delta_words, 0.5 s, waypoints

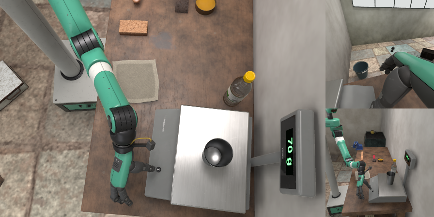R -85 947 -13, 40 87 -30, -60 0 -80, 112, tips 21 -8 153, 30 124 155, 5 125 154. Camera 1057, -1 97 26, 100 1 0

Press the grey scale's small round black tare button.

R right 16 down 26 near 3 tipaway 0 close 1t500500500i500500500m500500500
